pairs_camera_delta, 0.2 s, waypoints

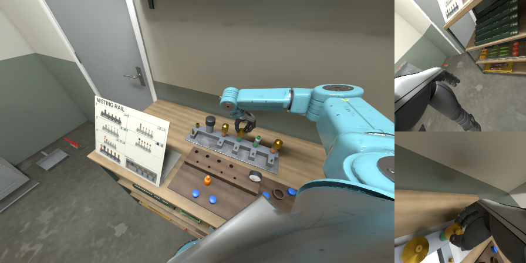R 225 -6 659, 0 70 71, 99 -10 11, 25, tips 15 26 124, 24 66 125, 6 66 125. L -398 613 353, 0 70 71, 50 62 -61, 96, tips 15 12 123, 21 -106 124, 4 -106 125. Base. Head -30 46. Camera 1435, 0 -70 -71

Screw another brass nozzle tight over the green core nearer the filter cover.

R: position x=+0 y=+0 z=+0 rotation rx=+0.1 ry=+17.5 rz=+17.5 grip=-15 thumb thumb_x=+2 thumb_y=+21 thumb_z=-6 index index_x=-2 index_y=-10 index_z=-3 middle middle_x=+0 middle_y=-10 middle_z=-3 | L: position x=+0 y=+0 z=+0 | base forward=+0 left=+0 turn_left=+0.0
